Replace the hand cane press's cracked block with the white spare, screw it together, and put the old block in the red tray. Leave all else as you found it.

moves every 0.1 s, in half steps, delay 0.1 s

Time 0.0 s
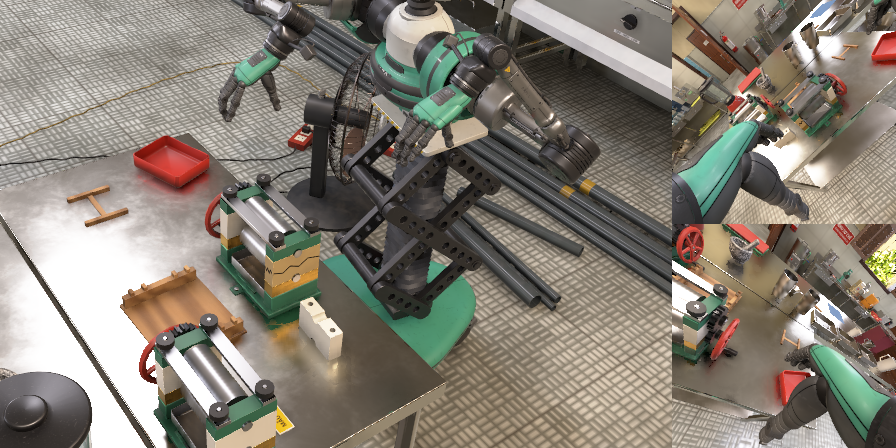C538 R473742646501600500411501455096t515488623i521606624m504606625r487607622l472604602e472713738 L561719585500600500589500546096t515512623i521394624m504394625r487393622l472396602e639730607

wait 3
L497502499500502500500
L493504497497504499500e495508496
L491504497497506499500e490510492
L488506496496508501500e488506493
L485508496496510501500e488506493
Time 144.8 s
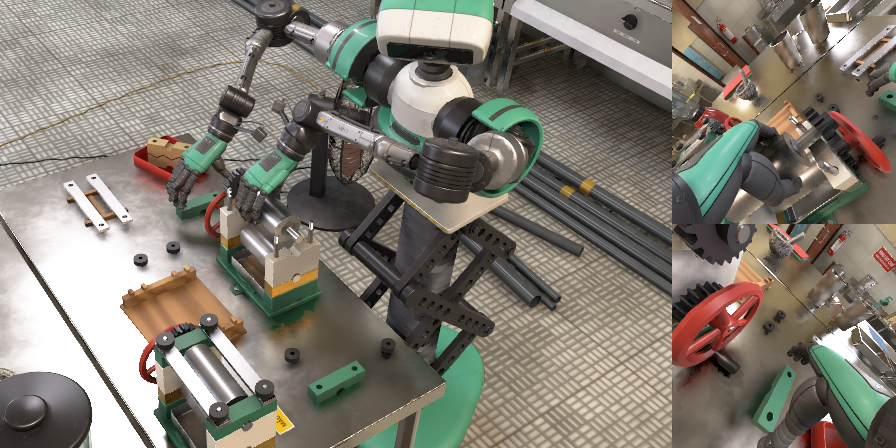C538 R448786627500600501428501431096t515479617i521615618m504616620r488617616l472613596e481726727 L484758583502600499586499552040t520482624i521426625m504428626r487426622l472424609e562694532

hold
R501518502 L500502500
R500538500500502500500 L502516499497502499500
R500546500 L503526501
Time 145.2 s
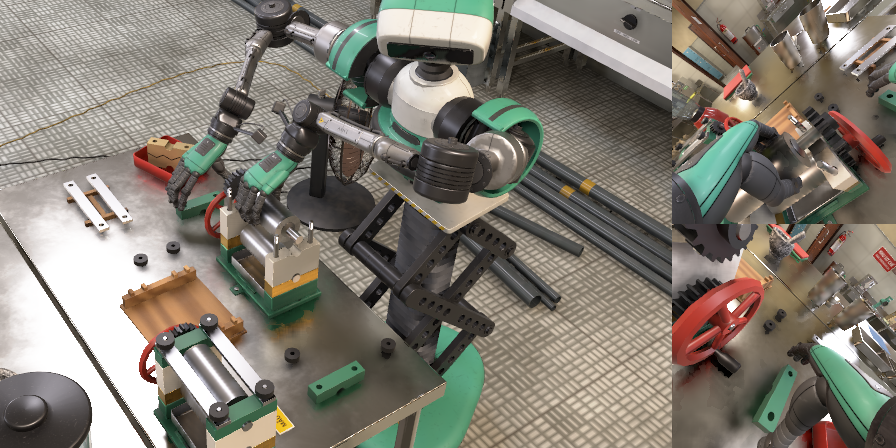C538 R448791627501600501427501432096t515479617i521615618m504616620r488617616l472613596e480727727 L484762582502600498586499551040t520482624i521426625m504428626r487426622l472424609e562695532

R500536500 L501522502e494506502
R501520502 L501516502e492508503
L503510501e498500501
L504500502
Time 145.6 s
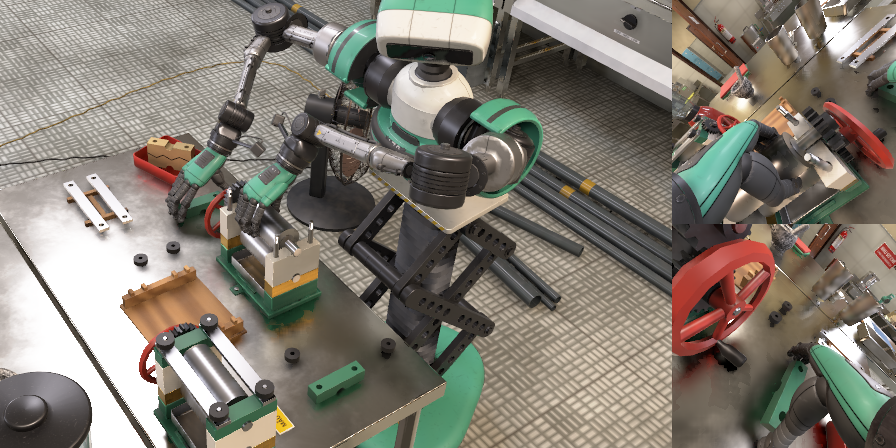C538 R448795627501600501427501432096t515479617i521615618m504616620r488617616l472613596e480728726 L484766582502600498586499551040t520482624i521427625m504428626r487426622l472423609e561698532

hold
hold
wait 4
R502500499
hold
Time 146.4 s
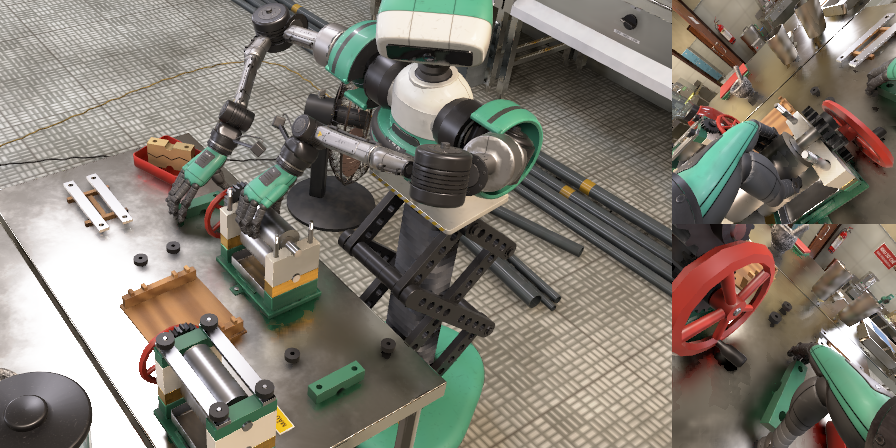C538 R448795627501600501427501432096t515479617i521615618m504616620r488617616l472613596e480729726 L484767582502600498586499551039t520481624i521426625m504428626r487426622l472423609e560697533

hold
hold
Rt500504503i500495503m500495503r500495503l500495504 L503502501t500472492i499517496m500508497r500504499l500502500
Rt500510506i500489506m500489506r500489506l500490507 Lt500501500i500501500m500501500r500501500l500501500
Rt500510505i500489506m500488505r500488505l500490507 Li500499500m500499500r500499500l500499500
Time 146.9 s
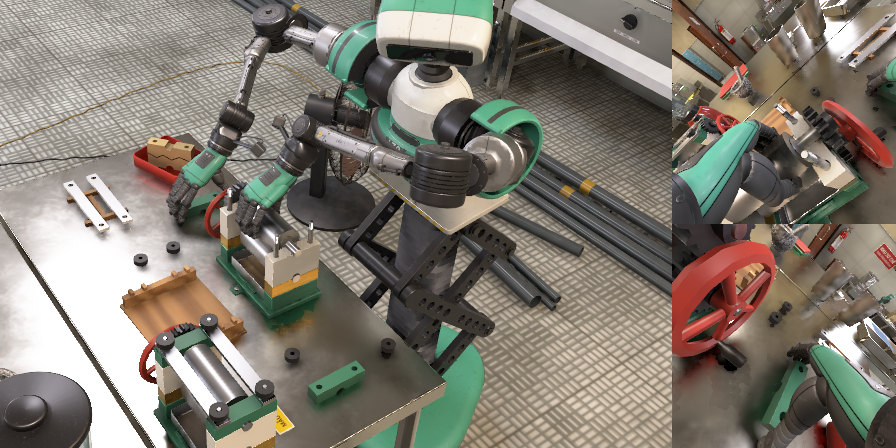C538 R448795627500600501427501432096t515482620i521610622m504611623r488611619l472608600e479729726 L484767582501600498586500551041t520483624i521426625m504428626r487426622l472423609e560697532

Rt500510504i500489504m500501500r500489503l501490506 Lt500501500i500499500m500498500r500498500l500498500
Rt500504501i500500499m500499500r500502500l500497502 Lt500501500i500499500m500498500r500497500l500497500
Rt500514504i500499500m500495501r500497501 Li500498500m500497500r500497500l500497500
Rt500524505i500494502m500490502r501499500l500502499 L500500500t498506500i500492500m500492500r500493500l500493500
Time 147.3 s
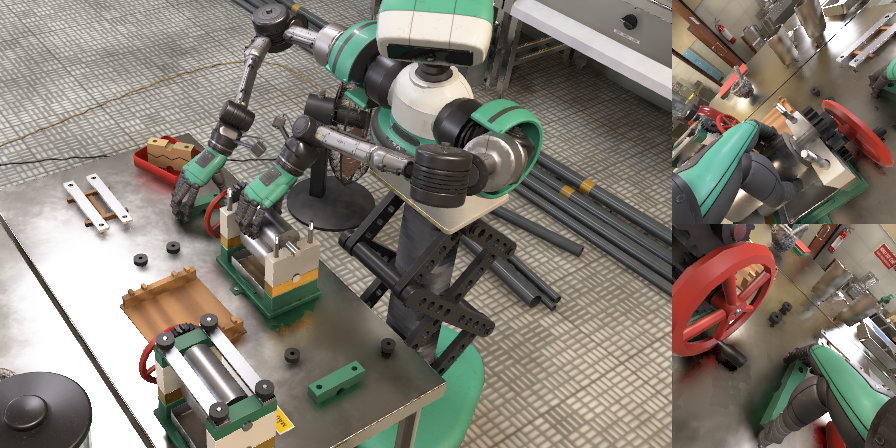C538 R448795627500600501427501432096t515487623i521603624m504611623r487609621l472601604e479729726 L484767582502600498586499551047t520485624i521422626m504424626r487422622l472419609e560698532

Rt500530504i499488503m500487502r501495501 Lt497510500i500486499m500487499r500488500l501491500
Rt499528504 Lt496514500i500484499m500484499r500485500l501489499
Rt498529504i500490502m501478503r501493502l500497502 Lt497515501i500484500m500484500r500483499l501489497
Rt497527503l500496502 Lt498516500i500488501m500484500r500486499l500487494
